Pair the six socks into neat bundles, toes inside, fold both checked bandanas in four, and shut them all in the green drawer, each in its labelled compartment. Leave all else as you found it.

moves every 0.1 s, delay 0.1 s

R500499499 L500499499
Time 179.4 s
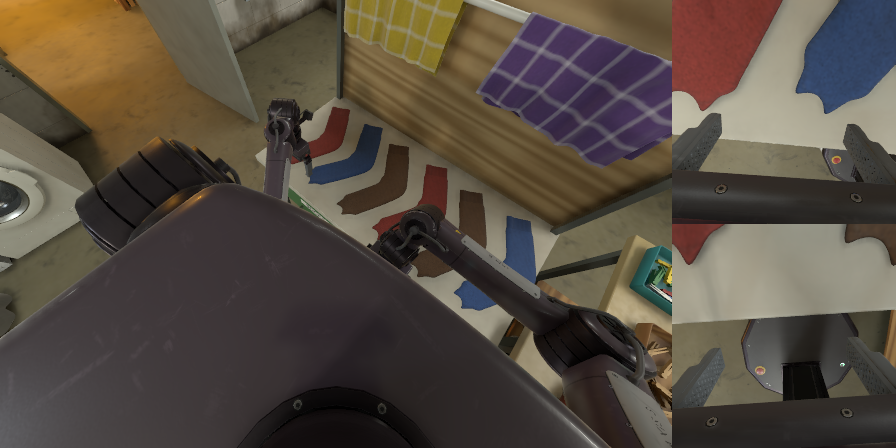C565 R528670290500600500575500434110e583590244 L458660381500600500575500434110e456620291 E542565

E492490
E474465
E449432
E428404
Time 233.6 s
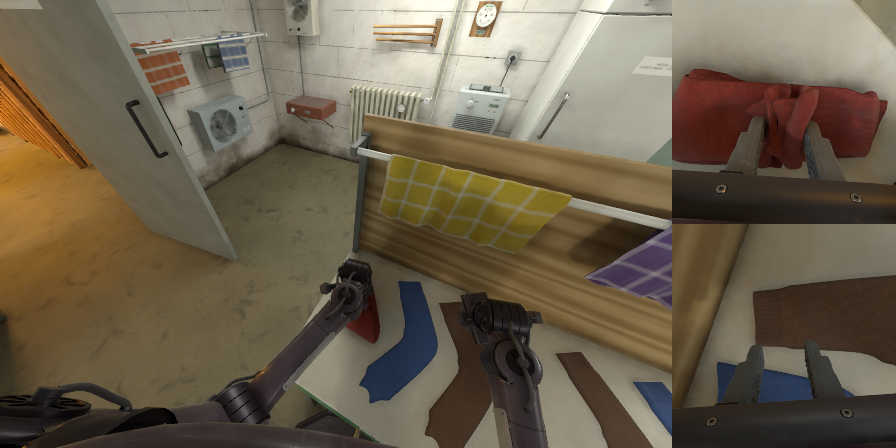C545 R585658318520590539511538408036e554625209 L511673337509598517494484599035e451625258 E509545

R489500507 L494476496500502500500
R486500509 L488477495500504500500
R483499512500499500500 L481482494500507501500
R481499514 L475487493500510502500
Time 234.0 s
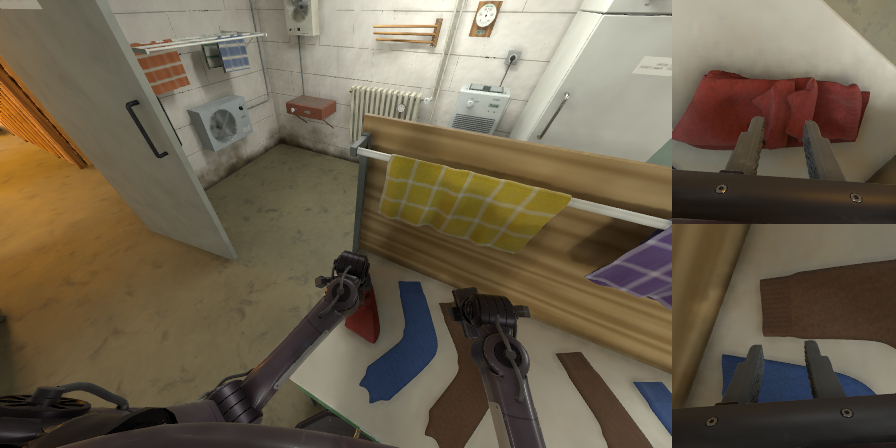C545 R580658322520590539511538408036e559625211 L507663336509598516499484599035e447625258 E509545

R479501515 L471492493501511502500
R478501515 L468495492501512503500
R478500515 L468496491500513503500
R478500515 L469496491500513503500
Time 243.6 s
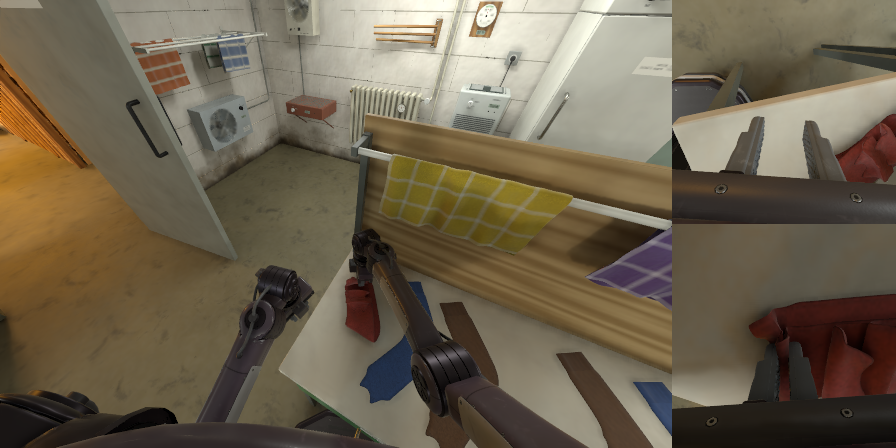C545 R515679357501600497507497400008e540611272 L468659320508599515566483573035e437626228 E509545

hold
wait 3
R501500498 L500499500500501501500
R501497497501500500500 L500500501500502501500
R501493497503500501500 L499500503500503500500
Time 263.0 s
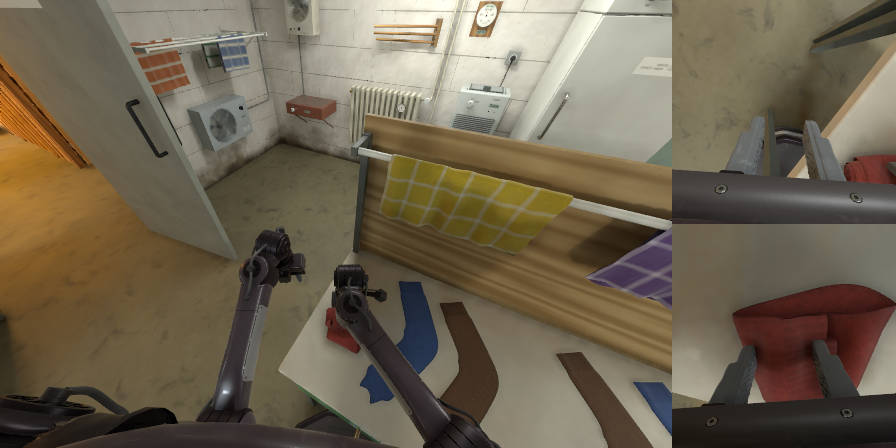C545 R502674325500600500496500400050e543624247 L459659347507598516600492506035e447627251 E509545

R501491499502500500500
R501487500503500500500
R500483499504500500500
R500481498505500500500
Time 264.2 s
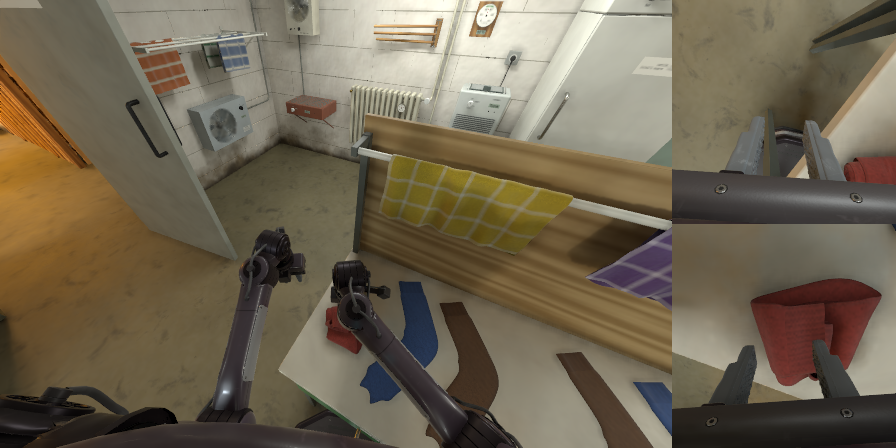C545 R502662325501599511496511401050e551624248 L459659347507598516600492506035e447627251 E509545

R502500495 L503500498500504501500
R503500492499500500500 L505500497501506503500
R503499490 L506501497502508504500
R503500488498501500500 L507501496502510505500
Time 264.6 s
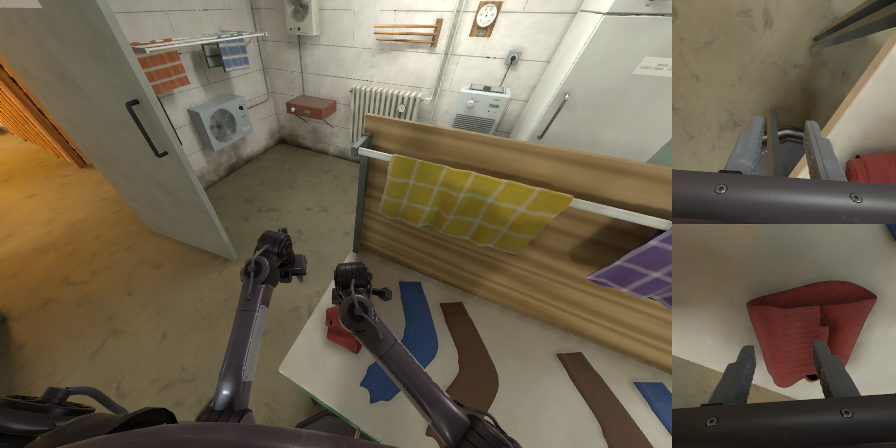C545 R502662323500600510495510401058e551625247 L460659347506599516600494500041e447627251 E509545

R504501485 L509501496502512506500
R505500485498501500500 L510501497502512506500
R505500485498501500500 L509502496502512505500
R504500485498501501500 L509501496502512505500
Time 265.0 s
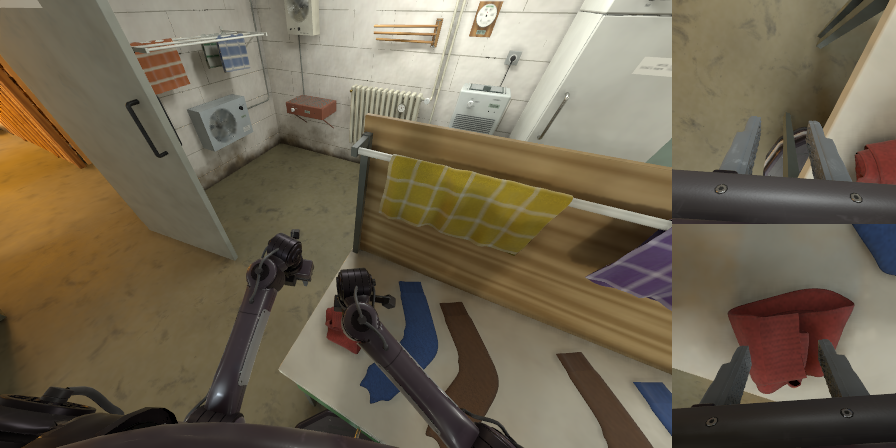C545 R504662318501600507494507400060e555625244 L464660346501598518599503483041e442627251 E509545

R504501485498501500500 L509501496501512506500
R504501486499501500500 L509501497501513506500
R504501486498501500500 L509502497502513506500
R505500485498501500500 L509502496502512506500
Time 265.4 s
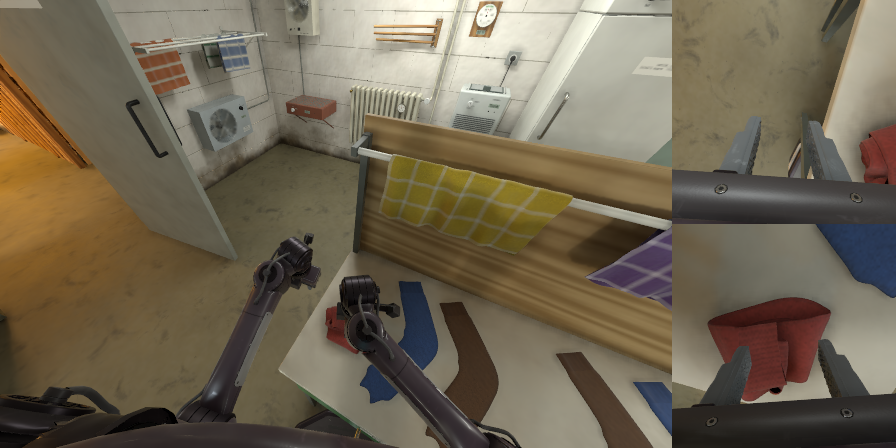C545 R506663312500600505493505400060e558626241 L468661344496598520593511465041e438627252 E509545

R504500485498501500500 L509501496502512505500
R504501485498501501500 L509501496502512505500
R504501485 L510501497502512505500
R504500487499501500500 L509501497501511505500
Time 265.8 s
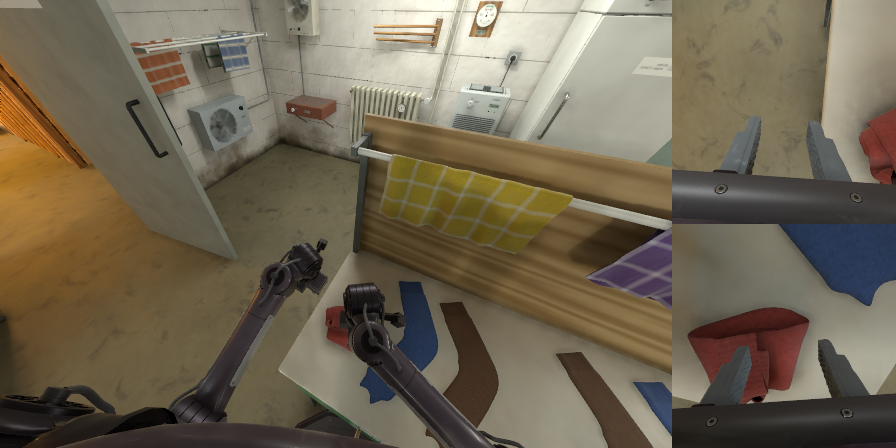C545 R508663305500600502491502400060e560626237 L471662343491597525584520449041e433626253 E509545

R504500489 L507500497501509505500
R502500492499501500500 L505500498501507503500
R501500494 L503500498501504501500
R501500497499500500500 L501500499500502501500
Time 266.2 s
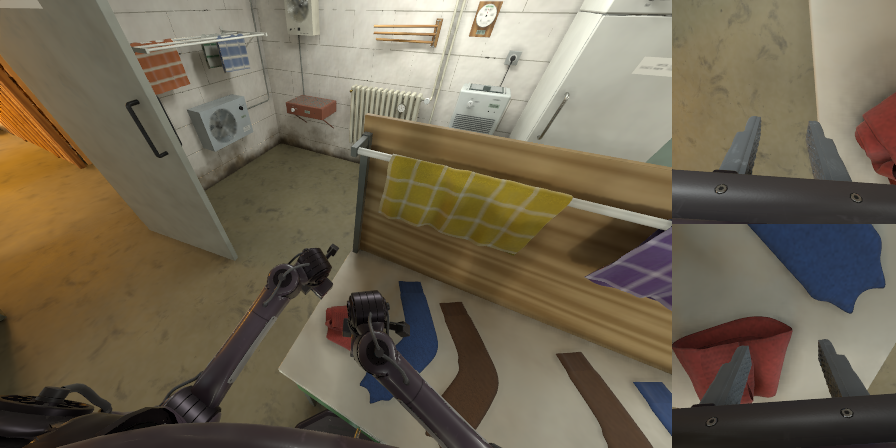C545 R509664301500600500490500401060e563626234 L474662343489595528574527438041e430626256 E509545

hold
R500499499
hold
hold
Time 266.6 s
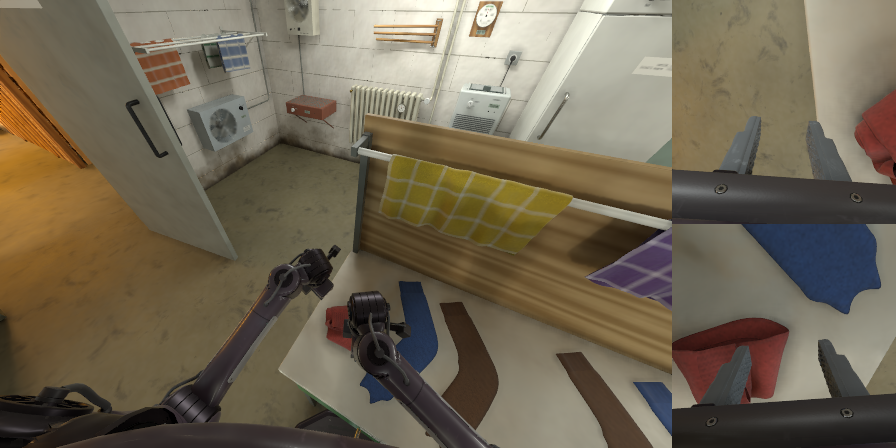C545 R509664300500600499490499401060e563626234 L475662343488595528572527437041e430626256 E509545

hold
B500498498
B501492492
B501484484
B501475475
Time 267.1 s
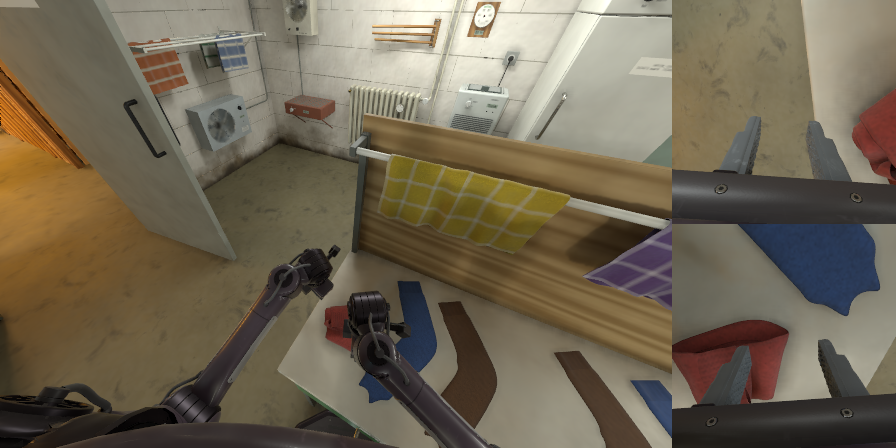C545 R509664300500600499490499401060e565626234 L475662343489595528573527437041e431626257 E509545

B502467467
B503460460
B502454453
B502448447
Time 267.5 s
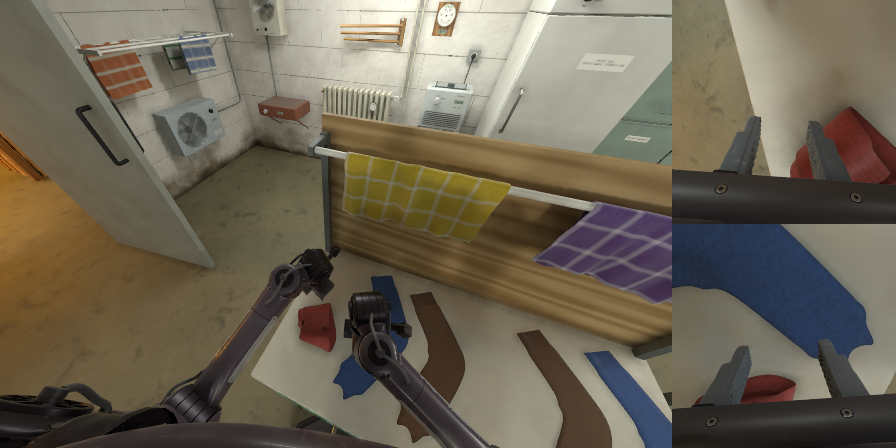C545 R510664300500600499490499401060e567626233 L476662342489595528573527437041e434626257 E509545

L500499498501500500500 B502443442
B502439438
L502499498 B502436435
B502434433
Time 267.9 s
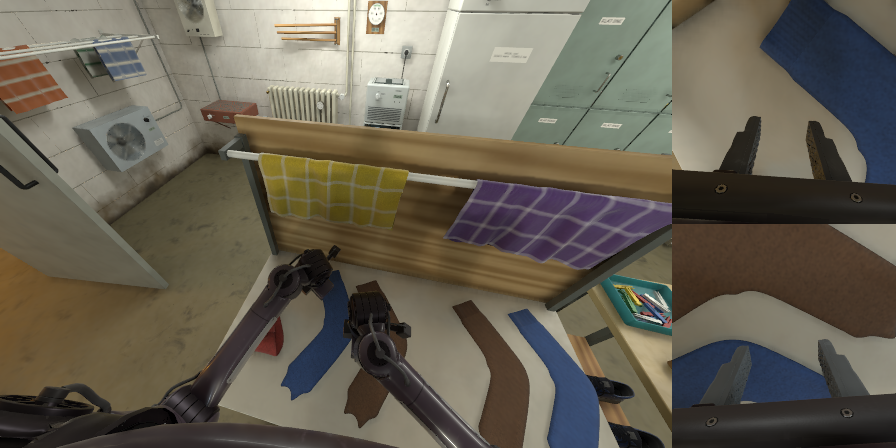C545 R509664300500600499490499401060e564626234 L475663342489595528573528437041e430625256 E509545

B501433432
B501433432
B502434433
B502437435
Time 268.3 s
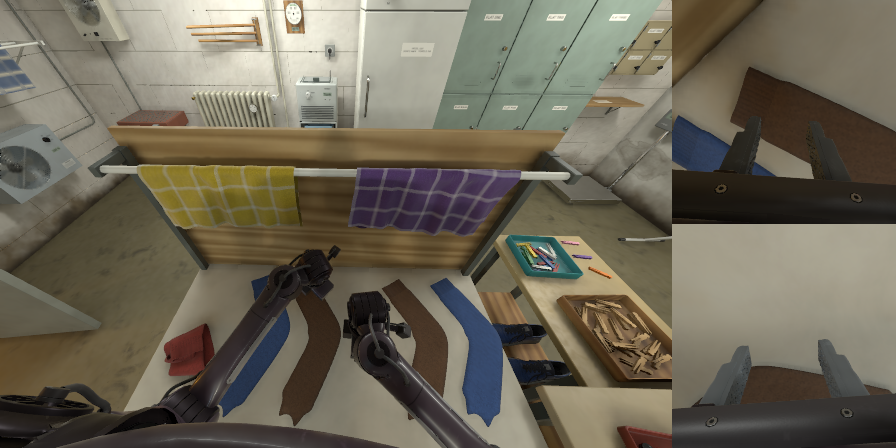C545 R509664300500600499490499401060e563626233 L475662342488595528573528437041e429625255 E509545

B502440438
B502444443
B502449448
B502455454
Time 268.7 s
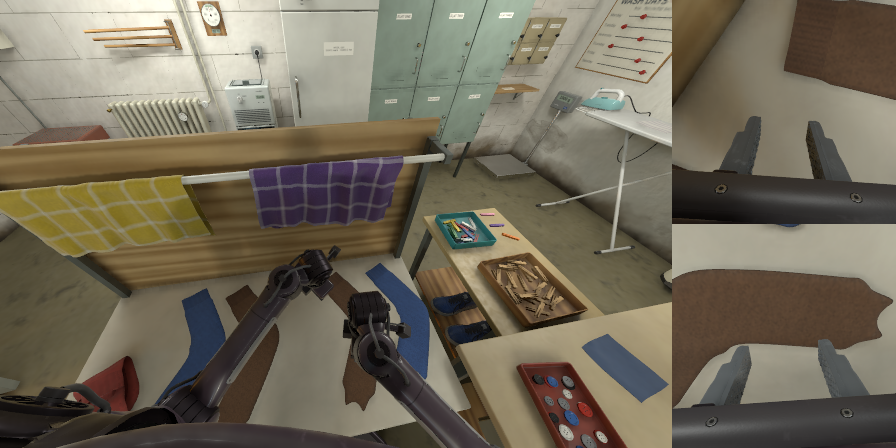C545 R509664300499600499490499401060e562626234 L475662342488595528572528437041e428625256 E509545

B502462461
B502469469
B501477477
B501485485
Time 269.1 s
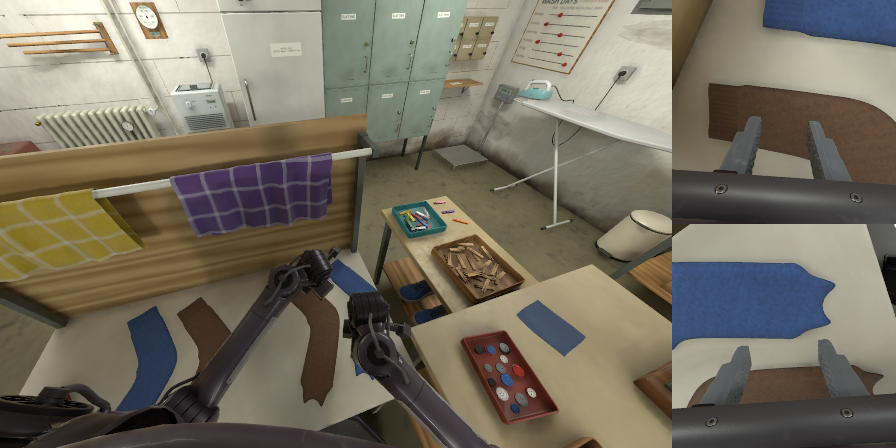C545 R508664300499600499490499401060e562626234 L474662342488595529572528437041e428625256 E509545

B501494493
hold
hold
hold
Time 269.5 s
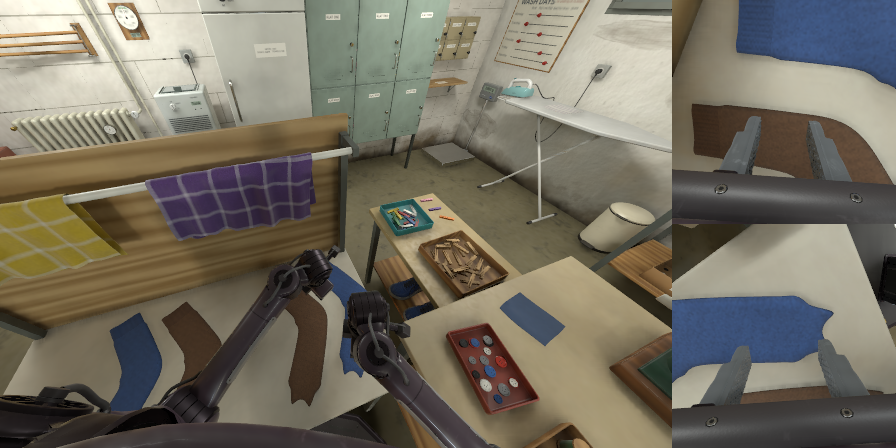C545 R508664300499600500490499401060e562626234 L474662342488595529573528437041e428625256 E509545

hold
hold
R501502499
R499505498500501500500
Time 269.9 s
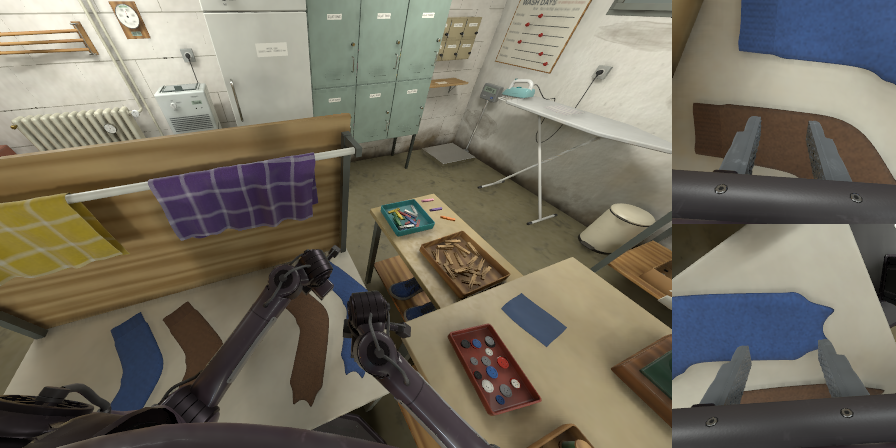C545 R509664300500600499490499401060e563626234 L475662342488595528573528437041e429625256 E509545

R498509497500502500500
R498513497501503500500
R498516497501503500500
R499517497500502500500
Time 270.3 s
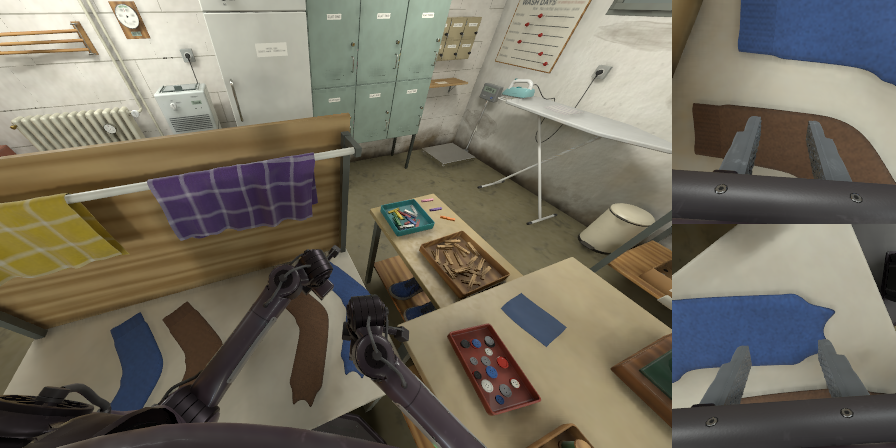C545 R509668300500600500487500401060e562626232 L475662342488595528573528437041e429625256 E509545

R500515498
R499514498500501500500
R500512499
R500509500
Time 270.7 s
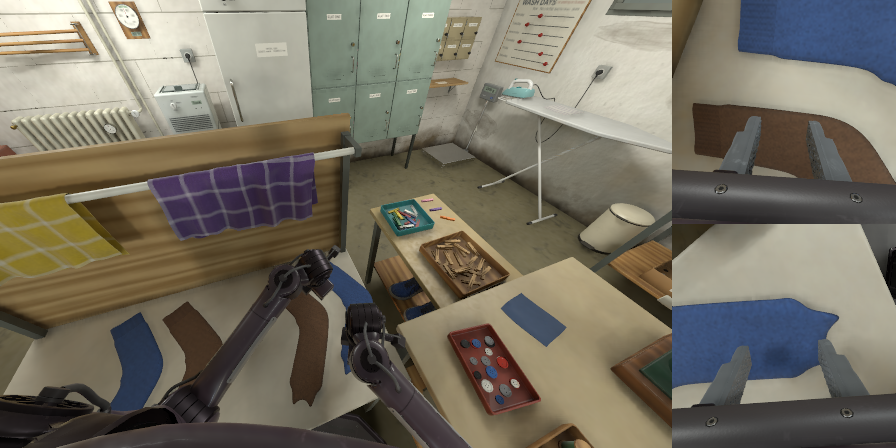C545 R508675299500600500485500401060e559627229 L475662342488595528573528437041e429625256 E509545

R500506499
R500503499
hold
hold
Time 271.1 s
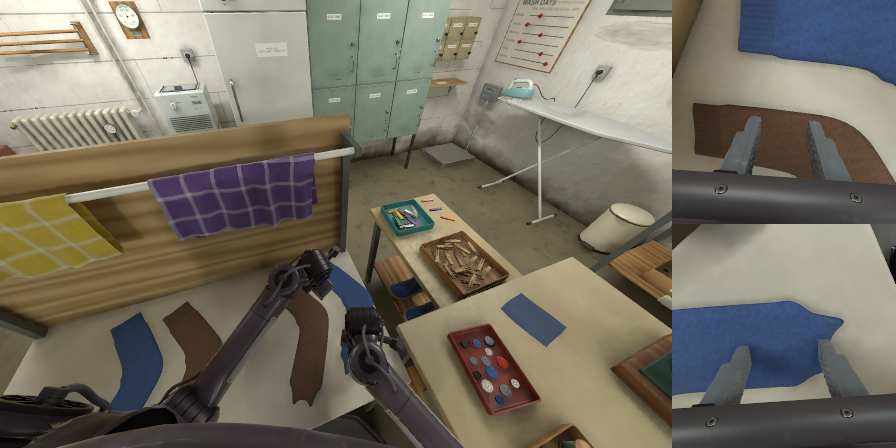C545 R508678299500600500484500401060e558627228 L475662342488595528573528437041e429625256 E509545

R500500499
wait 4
R499499499
hold
hold
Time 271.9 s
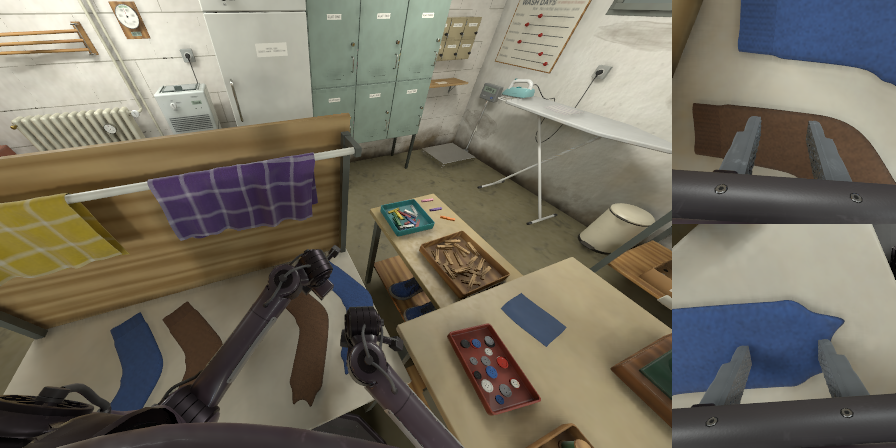C545 R508678299500600500484500401060e558627228 L475662342488595528573528437041e429625256 E509545

hold
R500500500
R500501500
R500501499
R500501498
R500501499
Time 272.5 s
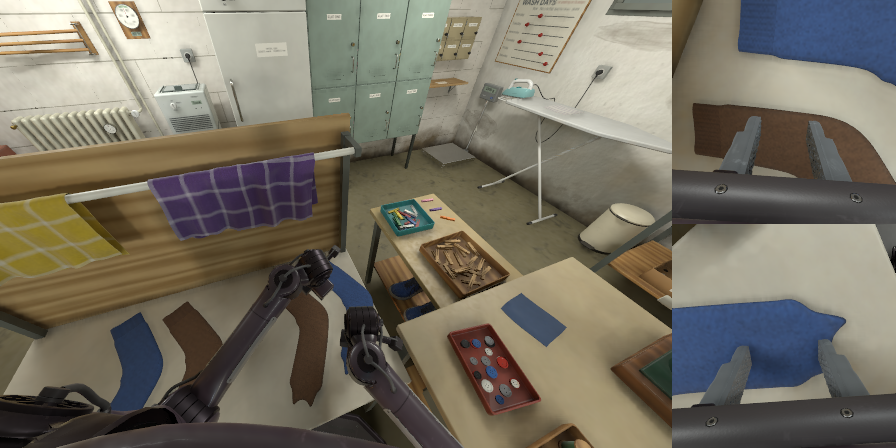C545 R508679299500600500484500401060e557627228 L475662342488595528573528437041e429625256 E509545

R501502499
R500502499
R500501499
hold
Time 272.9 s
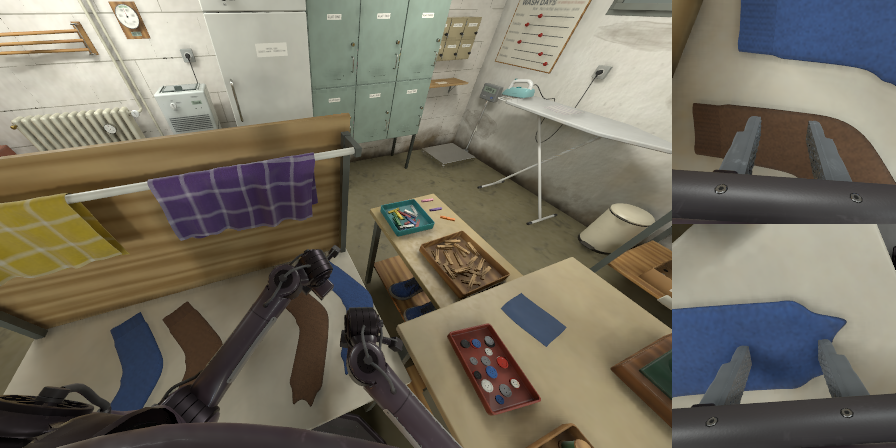C545 R508679299500600500484500401060e557627228 L475662343488595529573528437041e429625256 E509545

hold
R500501499500500500493
R501501501
R501501504
R501501506500500500504
R502501505500500500493
R502502505
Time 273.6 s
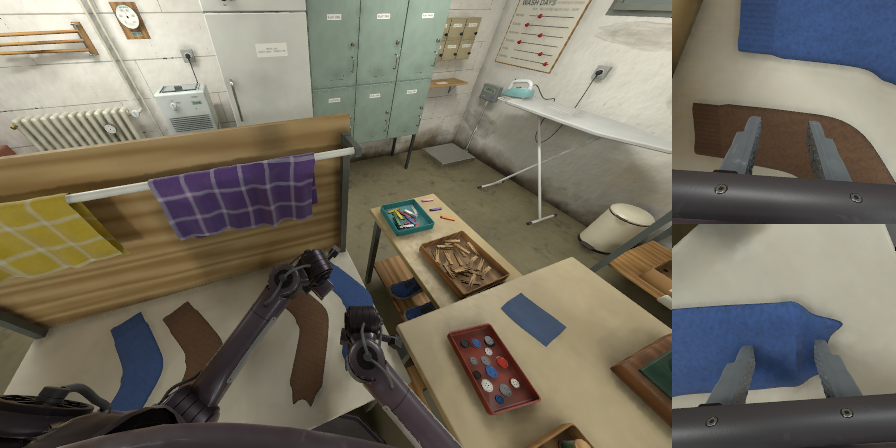C545 R508679301500600500484500401053e556627229 L475662343488595529573528437041e429625257 E509545

R502502505
R502502505
R502502506500500500504
R502502505500500500493
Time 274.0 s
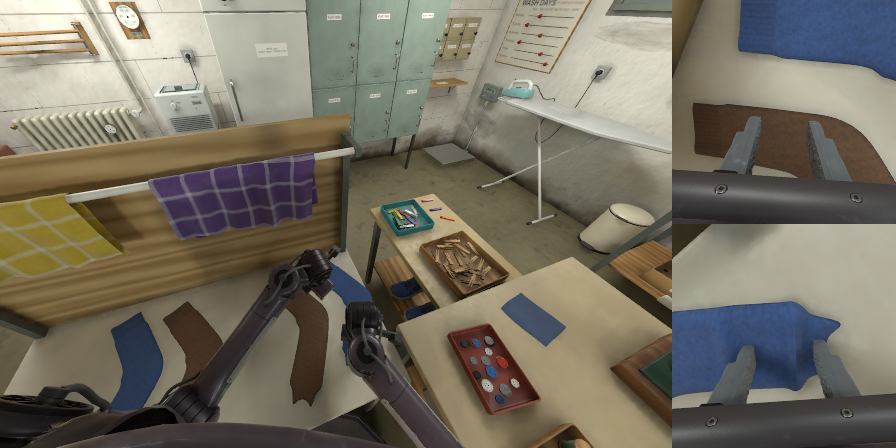C545 R508679304500600500484500401046e555627230 L475662343488595529573528437041e429626257 E509545

R502502505
R501502503
hold
R501502499500500500493
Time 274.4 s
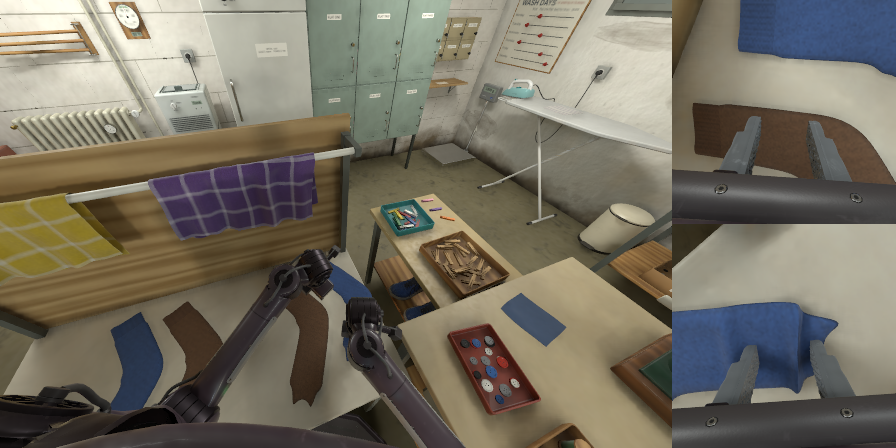C545 R509679306499600500484500401046e554627231 L475662343488595529573528437041e429625257 E509545

hold
R501502498500500500493
hold
R501502499499500499493
